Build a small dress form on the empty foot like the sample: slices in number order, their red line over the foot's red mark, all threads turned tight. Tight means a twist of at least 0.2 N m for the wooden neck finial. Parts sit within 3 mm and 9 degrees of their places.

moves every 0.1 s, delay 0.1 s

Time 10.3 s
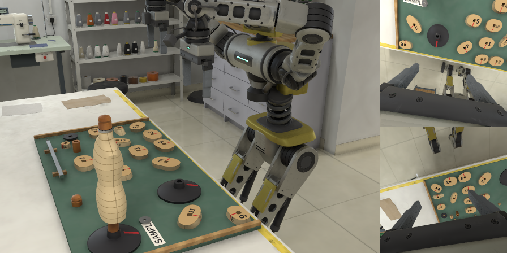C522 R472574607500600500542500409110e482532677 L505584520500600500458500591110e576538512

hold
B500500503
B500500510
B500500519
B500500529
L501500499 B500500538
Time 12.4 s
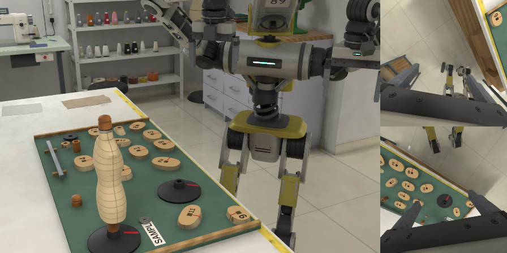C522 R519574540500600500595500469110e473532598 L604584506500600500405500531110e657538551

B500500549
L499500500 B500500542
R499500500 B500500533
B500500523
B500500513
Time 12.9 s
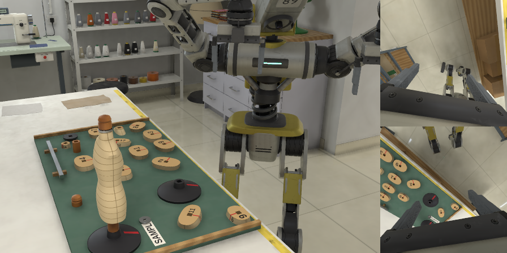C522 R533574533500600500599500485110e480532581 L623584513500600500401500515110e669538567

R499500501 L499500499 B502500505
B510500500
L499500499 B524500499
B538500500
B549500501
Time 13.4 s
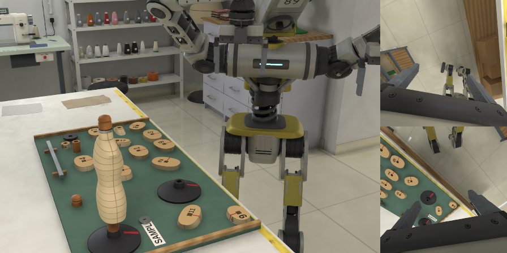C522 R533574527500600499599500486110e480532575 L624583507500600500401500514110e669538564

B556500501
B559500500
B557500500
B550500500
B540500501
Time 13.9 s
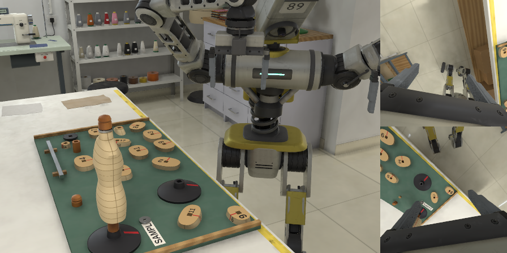C522 R529574495500600500599500486110e476532545 L620584476500600500401500513110e665538535

B528500501
B513500500
B502500495
B498500486
B499500474
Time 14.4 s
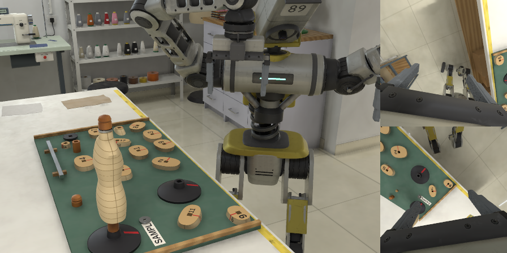C522 R527574486500600500599500485110e474532532 L617584466500600500401500514110e663538522

B500500462
R498501499 L498500499 B501500451
B501500442
L499500500 B501500435
B500500430
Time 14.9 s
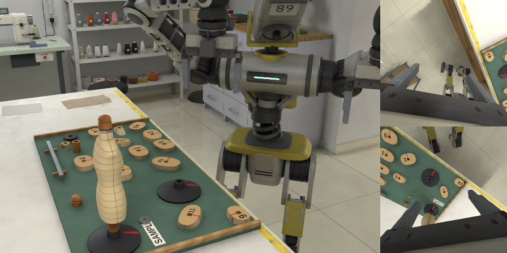C522 R511574494500600500595500468110e468532547 L596583459500600500405500531110e653538507

B500500426
R500499501 B500500424
B500500425
B500500428
B500500433
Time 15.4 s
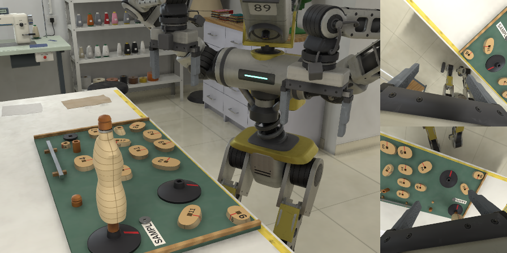C522 R489574513500600500582500443110e463532576 L561584455500600500418500557110e629538485

B500500440
B500500448
B500500458
B500500469
R501500499 L501500500 B500500481
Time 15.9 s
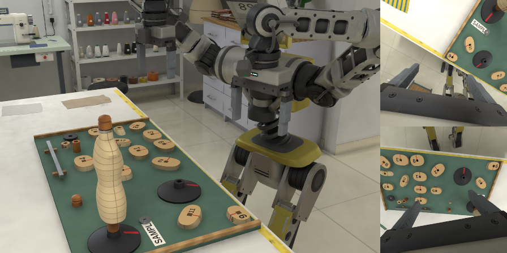C522 R477574529500600500569499427110e464532598 L536584458500600500431500572110e607538474

hold
L502500499
L501500499
L500500500
hold
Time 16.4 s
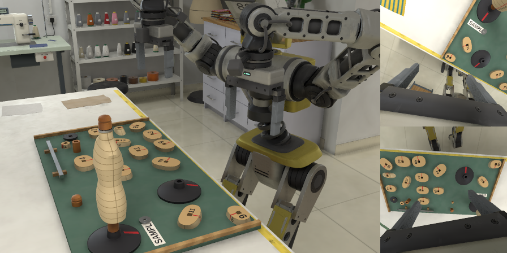C522 R476574531500600500567500426110e465532601 L534584458500600500432500574110e604538472

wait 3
R499500499500502500500
R498500499499504499500
R497501498499507498500
R495501497499510498500e496504499
R494501496499513498500e495506499
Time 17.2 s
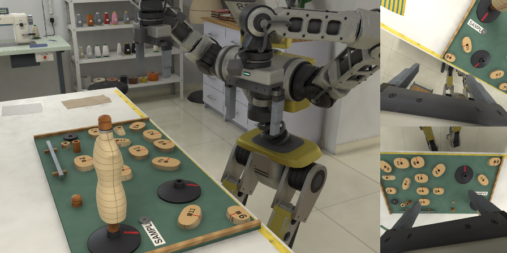C522 R475574530502600499563498422110e465532601 L534584459500600500432500574110e604538472

R493501495498516497500e495506500
R491502494498519496500e494506500
R490502494498522495500e493507500
R488502494498524495500e493509500
R487503493499526494500e493510500
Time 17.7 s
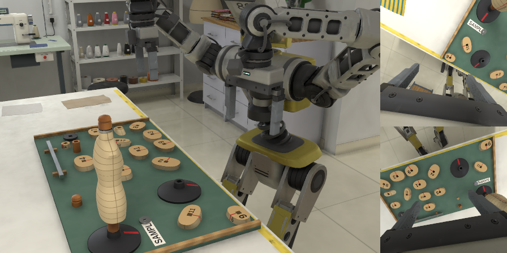C522 R471575527507600494534492406110e461536601 L533583459500600500432500574110e604538472

R485504493499529493500e493509499
R484505493499531493500e492511500
R482506493500533492500e491512500
R480507493501536490500e491513500
R479508494502538490500e491513501
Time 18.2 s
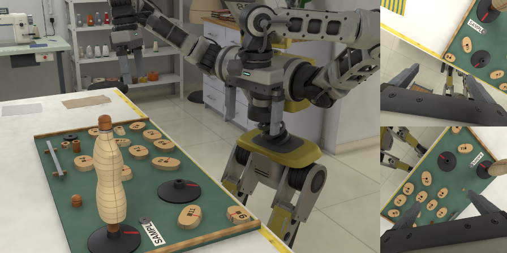C522 R463577524515598487477491403110e457542600 L533584459500600500432500574110e604538472

R477509495502539489500e491514501
R476510495503540488500e491515502
R475512497504541487500e491515501
R473513498505542487500e492515502
R472514499506542486500e493516502
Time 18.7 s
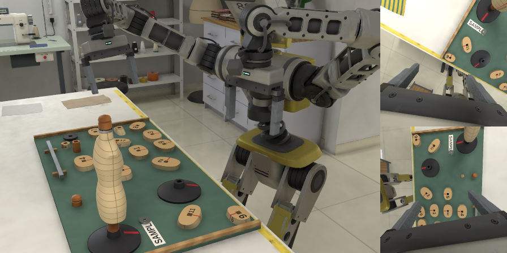C522 R450583521524594478417508445110e452550601 L533584458500600500432500574110e604538472

R472516500506543485500e492516502
R471517502507543485500e492518503
R471518504508543484500e494516504
R471520505508543484500e494515504
R471520506508543484500e494516505
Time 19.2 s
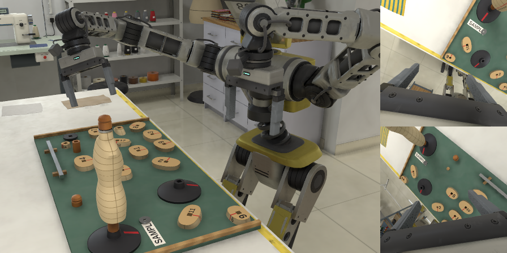C522 R436591521528591469407534516110e448559602 L533584459500600500432500574110e604538472

R472521509509542483500e495516505
R473522510509541483500e495516504
R474523511509540484500e496514506
R475523512509538484500e496515504
R475522514509537484500e498513505
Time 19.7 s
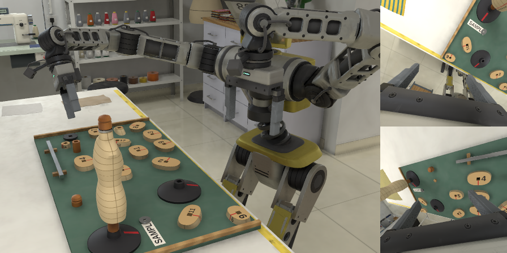C522 R419604525529587461470547583110e445567604 L533584458500600500432500574110e604538472

R477522514508536485500e497512506
R479521515508534486500e497513506
R481520516508532486500
R482520515507529487500
R484518514506527488500
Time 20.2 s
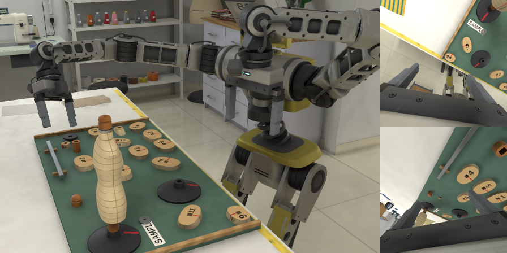C522 R406615533526586457540531586110e444574607 L533584459500600500432500574110e604538472

R486517514506525489500
R487515514506522490500
R489514513505520491500e499509503
R491512511504517493500e499511505
R493510509504514494500e501507504
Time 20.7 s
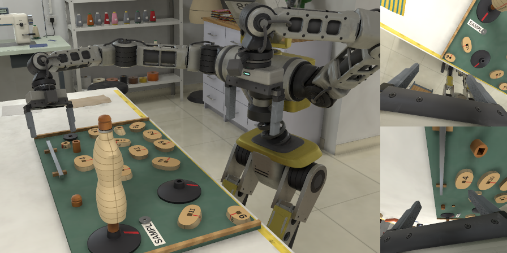C522 R399625541523586455579510560110e443579609 L534584458500600500432500574110e604538472

R494508507503511495500
R496506505502508496500
R497504504501505498500
R499502503501503499500
hold
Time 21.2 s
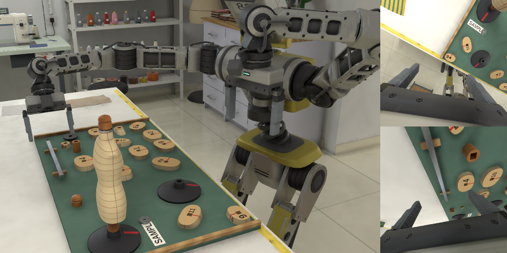C522 R396629544522586455590500544110e443581610 L533584458500600500432500574110e604538472

hold
R499503499500499501490
R499507499500499501471
R500511500500500500500
R500514500500500500480
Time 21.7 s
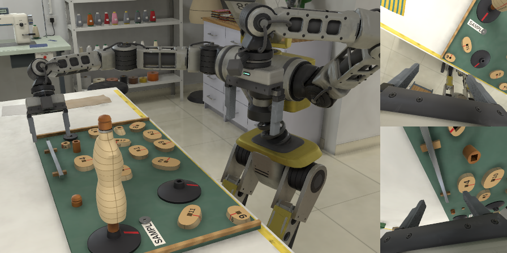C522 R395630544522587455590500544081e443582609 L533584458500600500432500574110e604538472

R500515500
R500515499500500500482
R500515499
R500516500500500500493
R499517500
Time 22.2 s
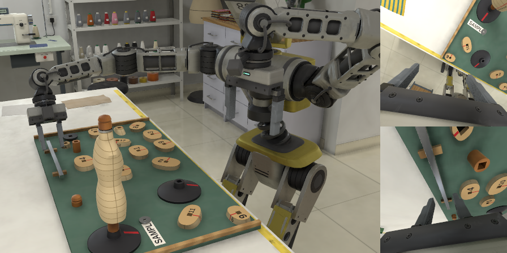C522 R395638544522587455590500544042e443585609 L533584458500600500432500574110e604538472

R499519500
R500516499
R501512500
R500506500
hold
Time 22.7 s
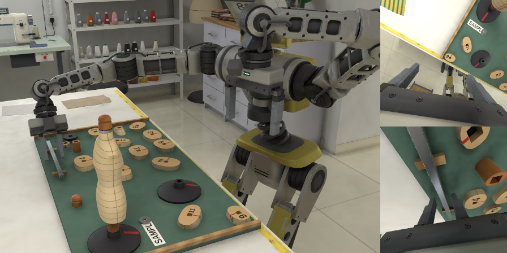C522 R395647544522587455590500544035e443589607 L533584458500600500432500574110e604538472

hold
R500500500500500500464
hold
hold
hold
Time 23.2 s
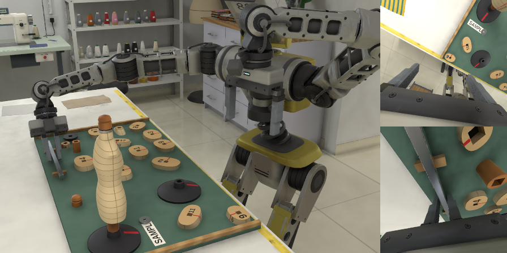C522 R395647544522587455590500544011e443590607 L533584458500600500432500574110e604538472

R501499500
R503496499501498500500
R505492499502496501500
R509487497504492502500
R512484497505487503500
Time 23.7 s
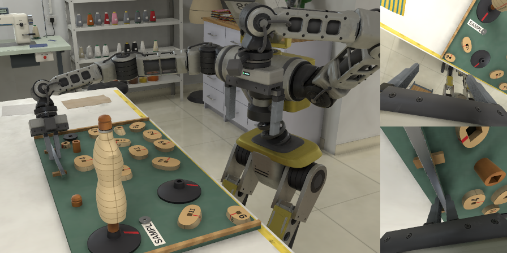C522 R396646544522588457589500546011e443589607 L533584458500600500432500574110e604538472

R515484496506484504500
R515485496507484505500
R515486495507483505500
R516487495506483505500
R516487495505484506500
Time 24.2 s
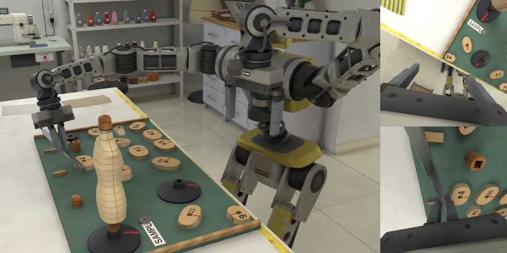C522 R404638542525594475572500570011e443582605 L533584459500600500432500574110e604538472

R516487496505483506500
R516488496505483507500
R517488495504483507500
R517488494504484507500
R517489494504484507500
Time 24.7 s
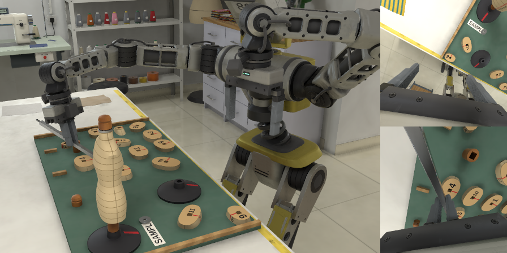C522 R413631539518598490546500589011e444576604 L533584458500600500432500574110e604538472

R517489494503483507500
R517490495502483508500
R518490495502483508500
R518489494501484508500
R518490494501484508500
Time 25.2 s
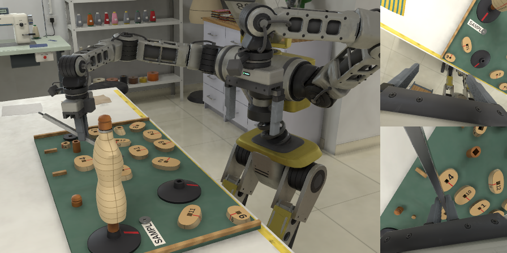C522 R423625537504600499516500599011e445571605 L533584459500600500432500574110e604538472

R518490494500483508500e502489502
R518490494500483508500
R518490494499483508500
R518491494498483508500
R518491494498484508500
